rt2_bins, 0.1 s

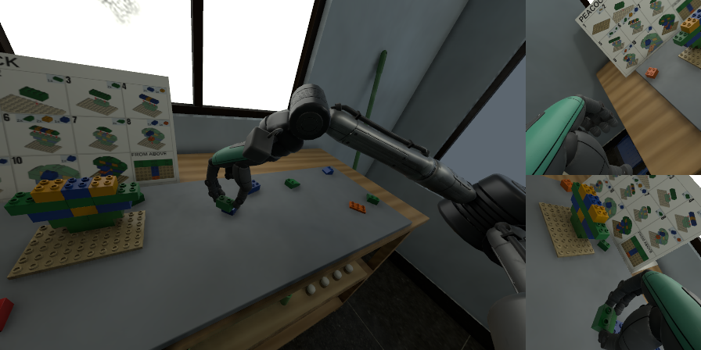R 517 -141 105, -1 -1 -100, 80 60 -2, 26, tips 14 25 124, 24 65 126, 6 66 125, -10 42 57, -22 42 51. L 400 419 217, -1 0 -100, -100 9 1, 53, tips 15 -13 125, 21 -81 125, 4 -81 126, -12 -82 122, -27 -84 109. Base. Head -28 12. Camera 259 -45 341, 71 -47 -52, -44 -88 19

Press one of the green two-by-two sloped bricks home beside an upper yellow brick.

0 138 148 132 128 127 107 225 128 128 128 128 128 128 128 128 128 128 128 128 128 128 128 128 128 128 128 128 128 113 128 128 128 128 128 128 128 128 128 128 128 128 128 128 128 128 128 128 128 128
